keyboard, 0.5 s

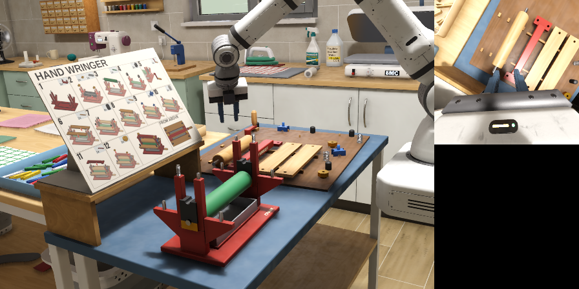R 13 352 1375, 0 92 39, 100 -3 7, 31. Base. Camera 528, -2 30 95, 100 6 0

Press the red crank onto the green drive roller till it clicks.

> d28 f22 w139 i4 e19
